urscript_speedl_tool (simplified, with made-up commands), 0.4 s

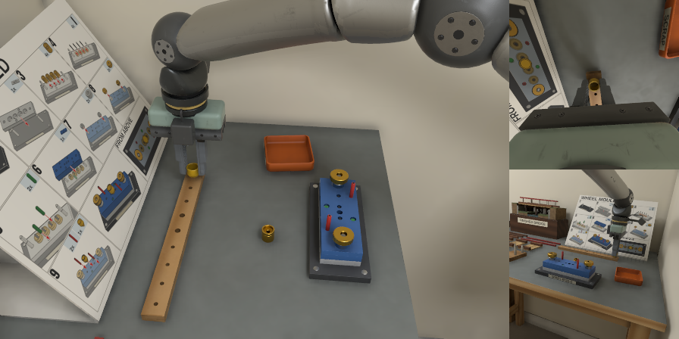R -104 498 601, -1 100 0, 100 1 -10, 21. Base. Camera 532, 0 64 77, 100 0 0

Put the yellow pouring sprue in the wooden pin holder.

speedl(in_tool([0.000, 0.000, 0.000, 0.00, 0.00, 0.00]), a=5)
rq_move(175)
set_base([0.000, 0.000, 0.000])
